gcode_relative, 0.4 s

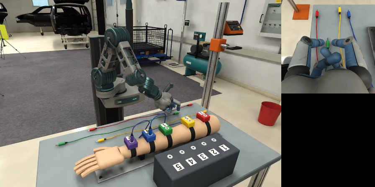R 441 227 39, 0 71 -71, 70 -50 -50, 0, tips 0 -29 158, 28 0 158, 0 -16 129, 24 0 98. Base. Camera 1150 -339 552, -81 40 -42, 44 90 1

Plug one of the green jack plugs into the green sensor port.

G91 G1 X0.4 Y6.1 Z-23.6 A0.0 B0.0 C-0.5 S0.0
